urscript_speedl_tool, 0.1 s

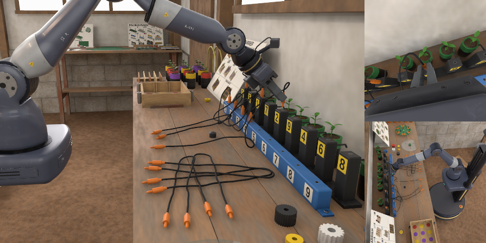R 285 225 975, 70 71 9, 14 0 -99, 11. Base. Camera 373, 0 30 96, 100 0 0

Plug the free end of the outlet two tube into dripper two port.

speedl(in_tool([0.000, 0.000, 0.000, 0.00, 0.00, 0.00]), a=5)
rq_move(255)
set_base([0.000, 0.000, 0.00])
